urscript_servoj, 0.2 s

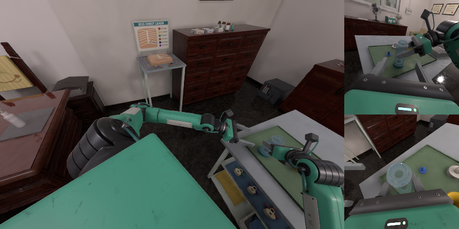R joints 31 14 -33 106 -150 69 3, 661 -16 83, 63 52 -58, 64 -77 0, 51. L joints 37 48 -57 115 -126 15 3, 589 74 111, 57 -81 -17, -82 -58 1, 80. Torso joints 565. Base. Camera 103 64 579, 45 55 -71, 78 -63 0
servoj([0.5465, 0.2385, -0.5739, 1.8484, -2.6265, 1.1968, 0.0549]) # right
rq_move(136) # right
servoj([0.6480, 0.8396, -0.9864, 2.0133, -2.1990, 0.2551, 0.0549]) # left
rq_move(70) # left
set_torso([0.565])
set_base([0.000, 0.000, 0.0000])

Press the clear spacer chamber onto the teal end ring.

servoj([0.5614, 0.2369, -0.5764, 1.8498, -2.6196, 1.2287, 0.0626]) # right
rq_move(160) # right
servoj([0.6471, 0.8401, -0.9819, 2.0175, -2.2010, 0.2597, 0.0580]) # left
set_torso([0.564])
set_base([0.000, 0.000, -0.0002])
